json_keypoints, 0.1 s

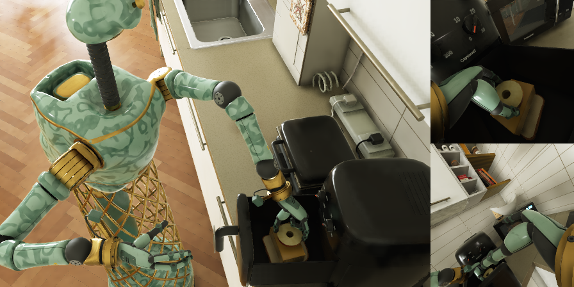R 400 -204 337, 40 91 -8, 91 -39 18, 81, tips 13 -10 103, 18 89 104, 3 90 105. L 567 63 114, 9 -33 -94, -97 -24 -1, 42, tips 13 -1 104, 13 -75 105, 5 -36 58. Camera 701 -504 1121, -36 55 -76, 84 54 -1
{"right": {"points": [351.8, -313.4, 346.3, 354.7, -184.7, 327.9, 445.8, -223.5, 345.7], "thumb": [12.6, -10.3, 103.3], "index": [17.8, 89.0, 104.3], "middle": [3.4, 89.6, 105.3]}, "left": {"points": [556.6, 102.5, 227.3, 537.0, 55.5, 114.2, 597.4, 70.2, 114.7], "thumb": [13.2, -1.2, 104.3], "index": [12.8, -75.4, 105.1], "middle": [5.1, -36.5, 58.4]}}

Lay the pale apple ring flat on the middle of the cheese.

{"right": {"points": [352.3, -313.4, 346.3, 355.2, -184.7, 327.7, 446.3, -223.5, 345.5]}, "left": {"points": [556.8, 102.4, 227.2, 544.2, 57.1, 114.2, 590.3, 68.4, 114.6], "thumb": [11.3, -5.2, 104.3], "index": [13.0, -71.9, 105.5], "middle": [5.1, -36.6, 57.8]}}
